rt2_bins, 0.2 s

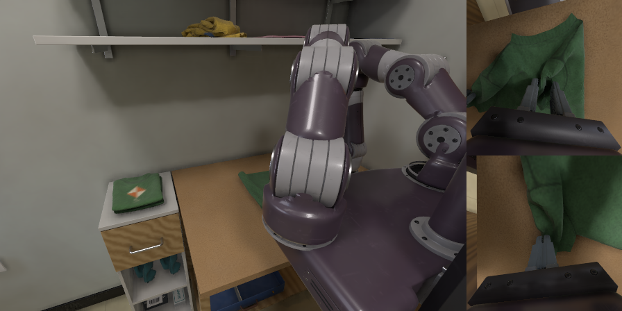R 284 -183 797, -1 0 -100, 86 50 -1, 2. L 282 2 820, 0 0 -100, 37 93 0, 27. Base. Camera -170 399 1322, 83 -31 -46, -35 -94 0

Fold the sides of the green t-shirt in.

0 128 128 128 128 128 128 255 128 130 147 128 128 133 183 128 128 128
